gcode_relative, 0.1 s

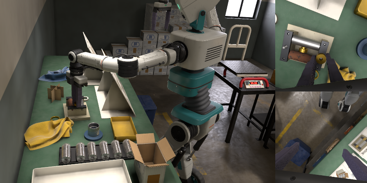R 420 -133 397, 0 0 -100, 0 100 0, 128. L 334 603 91, 0 0 -100, -100 7 0, 28. Base. Camera -694 1315 769, 59 -68 -43, -72 -68 9

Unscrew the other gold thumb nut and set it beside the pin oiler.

T2 G91 G1 X-0.5 Y0.1 Z0.1 A0.0 B0.0 C12.5 S0.0
